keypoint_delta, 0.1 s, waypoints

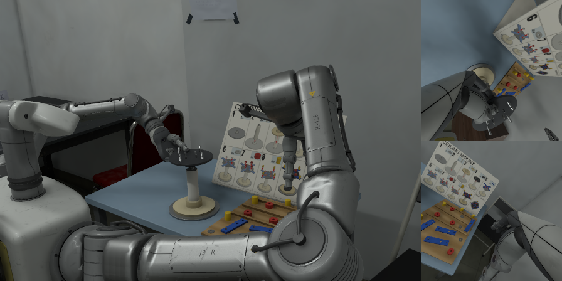R 183 374 861, 0 100 0, 68 0 73, 104, tips 9 -10 133, 25 112 135, 7 113 135, -11 113 131. L -96 440 1226, 59 -5 -80, -13 -99 -4, 0, tips 17 -42 133, 25 -59 135, 7 -57 134, -11 -47 60. Base. Camera 611, -1 31 95, 100 5 0

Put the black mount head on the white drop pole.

R500500500500500500500500500 L500504499501501501500501501t502458475i495524488m497524483r500501500 B500500500
